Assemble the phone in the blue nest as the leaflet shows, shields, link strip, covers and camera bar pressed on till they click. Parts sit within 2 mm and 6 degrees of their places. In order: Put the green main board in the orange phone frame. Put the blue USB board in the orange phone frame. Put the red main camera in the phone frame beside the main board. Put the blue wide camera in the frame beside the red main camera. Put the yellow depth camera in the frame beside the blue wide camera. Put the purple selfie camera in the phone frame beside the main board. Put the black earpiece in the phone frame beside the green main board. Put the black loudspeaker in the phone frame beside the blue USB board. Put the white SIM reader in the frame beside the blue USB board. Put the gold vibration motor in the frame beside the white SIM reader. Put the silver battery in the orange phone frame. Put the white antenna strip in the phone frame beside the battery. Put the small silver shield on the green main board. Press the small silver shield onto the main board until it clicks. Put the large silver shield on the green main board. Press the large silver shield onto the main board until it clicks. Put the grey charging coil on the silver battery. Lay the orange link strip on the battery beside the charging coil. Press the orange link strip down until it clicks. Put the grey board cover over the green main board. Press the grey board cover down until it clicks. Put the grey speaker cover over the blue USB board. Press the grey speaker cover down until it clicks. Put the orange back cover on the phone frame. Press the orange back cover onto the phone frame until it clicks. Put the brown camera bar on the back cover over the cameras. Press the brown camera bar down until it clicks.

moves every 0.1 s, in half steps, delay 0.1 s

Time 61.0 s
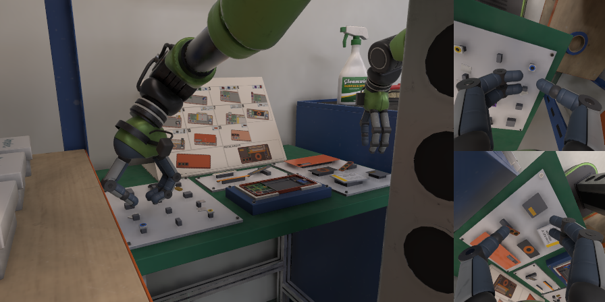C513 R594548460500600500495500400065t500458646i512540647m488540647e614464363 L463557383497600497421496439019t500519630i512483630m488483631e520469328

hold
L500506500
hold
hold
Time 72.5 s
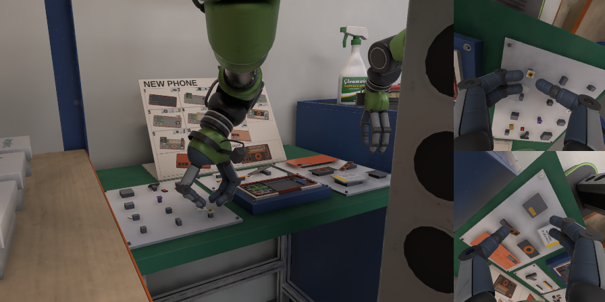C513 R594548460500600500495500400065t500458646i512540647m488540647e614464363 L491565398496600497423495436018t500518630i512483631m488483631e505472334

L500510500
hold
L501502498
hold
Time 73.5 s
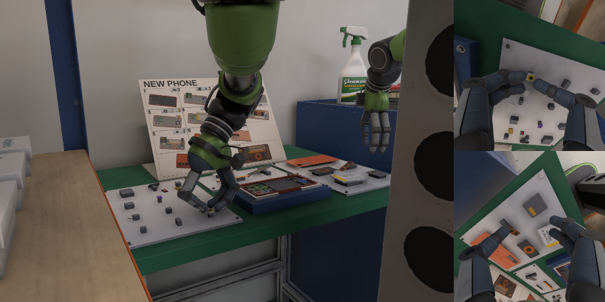C513 R594548460500600500495500400065t500458646i512540647m488540647e614464363 L491567398496600497423495436009t500513630i512488631m488488631e505472335

Lt500495500i500506500m500505500
Lt500500499i500501499m500505500
Lt500498499i500502498m500500499
Lt500497498i500503497m500500499
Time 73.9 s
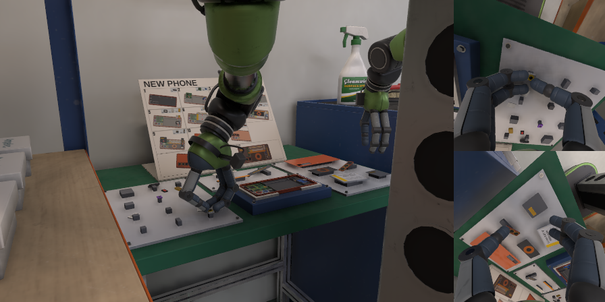C513 R594548460500600500495500400065t500458646i512540647m488540647e614464363 L491566398496600497423495436001t500510630i512490632m488493631e505472335

Li500503498
L500498500
L500492500i500504498
L500486500
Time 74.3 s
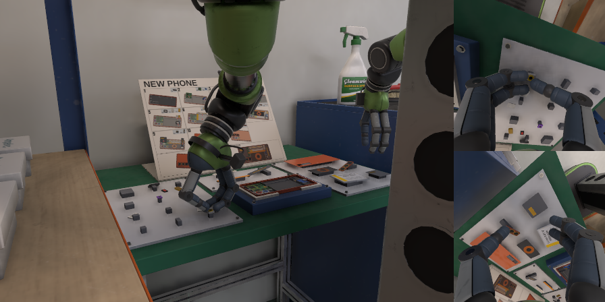C513 R594548460500600500495500400065t500458646i512540647m488540647e614464363 L491567398496600497423495436001t500510629i512490631m488493630e505472335

L500480500
L500474500
L500468500
L501468498
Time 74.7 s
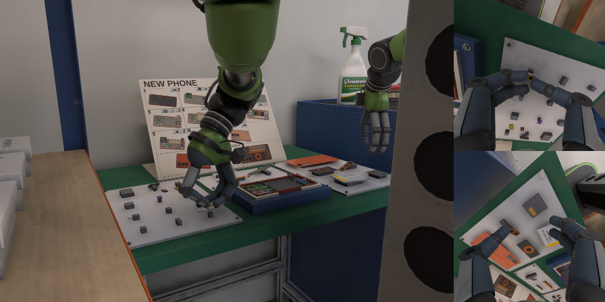C513 R594548460500600500495500400065t500458646i512540647m488540647e614464363 L491564398496600497423495436001t500510629i512490631m488493630e505471333

L501474498
L501482498
hold
L502494501
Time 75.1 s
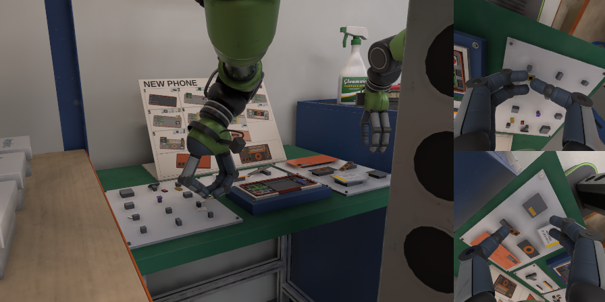C513 R594548460500600500495500400065t500458646i512540647m488540647e614464363 L491559398496600497423495436001t500510629i512490631m488493630e505471331

hold
hold
L500500500
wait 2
L518492509500492500500
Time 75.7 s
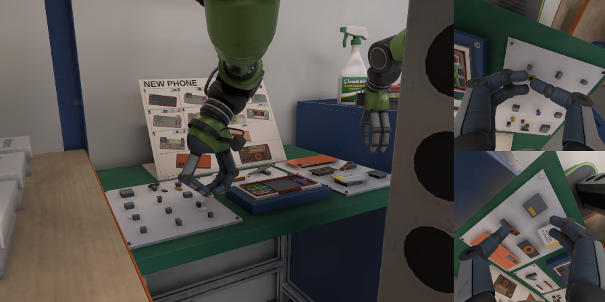C513 R594548460500600500495500400065t500458646i512540647m488540647e614464363 L491559398496600497423495436001t500510629i512490631m488493630e505471331

L537486520502482501500
L549482529509460499500
L552486528516440497500
L548488525521422495500
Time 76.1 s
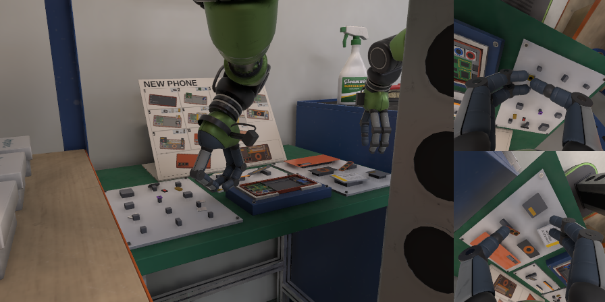C513 R594548460500600500495500400065t500458646i512540647m488540647e614464363 L497557401496600499432497426001t500510629i512490631m488493630e504472334

L545492523522410491500
L541494522520404486500
L539496521517402483500
L537498520507400481500
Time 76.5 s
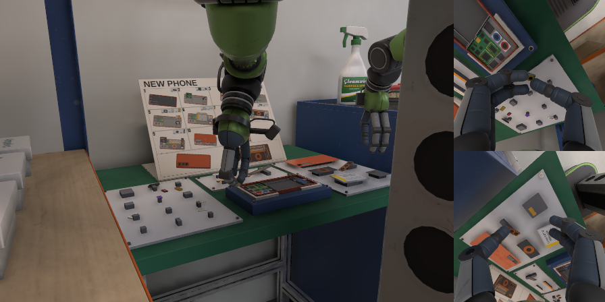C513 R594548460500600500495500400065t500458646i512540647m488540647e614464363 L504556406498599511476510403001t500510629i512490631m488493630e504472335

L538498523498400482500
L540502526487400482500
L543504527480404486500
L548506531474414490500
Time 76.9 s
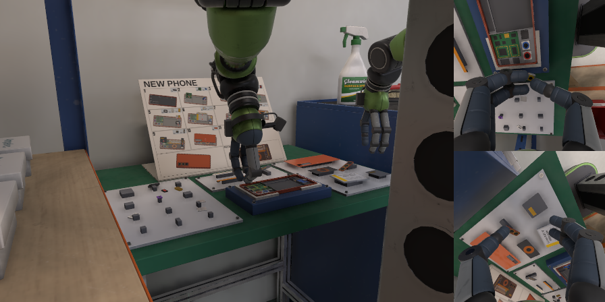C513 R594548460500600500495500400065t500458646i512540647m488540647e614464363 L511556409501600509533508406001t500510629i512490631m488493630e506472338

L552510532472428494500
L555514531480452497500
L550516527
L536518518
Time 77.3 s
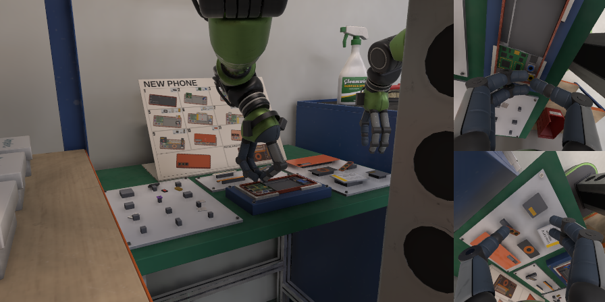C513 R594548460500600500495500400065t500458646i512540647m488540647e614464363 L519558414503600497566495425001t500510629i512490631m488493630e506473348

L518516509
L506514500
hold
L500504500
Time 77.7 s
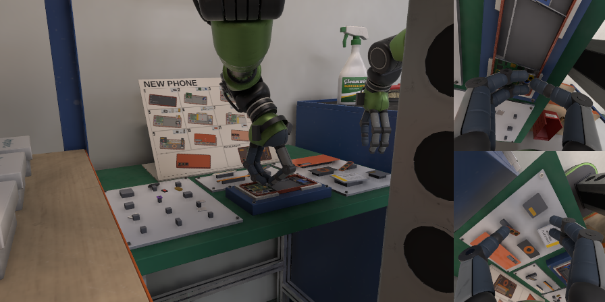C513 R594548460500600500495500400065t500458646i512540647m488540647e614464363 L523560416503600496567495426001t500510629i512490631m488493630e506473351

L500502500
hold
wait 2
L501504498
L501508498500498500500
